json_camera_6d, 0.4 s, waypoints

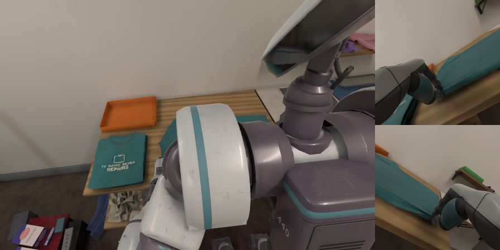R 500 156 986, 1 27 96, -11 -96 27, 0, tips 22 44 154, 30 63 155, 6 62 154. L -106 223 979, 2 27 96, 10 96 -27, 0, tips 23 -47 154, 31 -65 156, 4 -59 153. Base. Camera 1660, -6 -71 -71
{"right": {"position": [0.500, 0.156, 0.986], "rotation": [-0.993, 0.113, -0.024, -0.115, -0.955, 0.272], "gripper": 0.000, "thumb": [0.022, 0.044, 0.154], "index": [0.030, 0.063, 0.155], "middle": [0.006, 0.062, 0.154]}, "left": {"position": [-0.106, 0.223, 0.979], "rotation": [0.995, -0.103, 0.009, 0.102, 0.958, -0.268], "gripper": 0.000, "thumb": [0.023, -0.047, 0.154], "index": [0.031, -0.065, 0.156], "middle": [0.004, -0.059, 0.153]}, "base": [0.000, 0.000, 0.000]}

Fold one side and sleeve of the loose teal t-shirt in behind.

{"right": {"position": [0.501, 0.161, 0.986], "rotation": [-0.994, 0.111, -0.026, -0.113, -0.950, 0.290], "gripper": 0.029, "thumb": [0.021, 0.033, 0.153], "index": [0.029, 0.085, 0.154], "middle": [0.006, 0.083, 0.154]}, "left": {"position": [-0.106, 0.229, 0.978], "rotation": [0.994, -0.109, 0.008, 0.107, 0.952, -0.287], "gripper": 0.030, "thumb": [0.021, -0.032, 0.153], "index": [0.029, -0.085, 0.153], "middle": [0.006, -0.084, 0.154]}, "base": [0.000, 0.000, 0.000]}
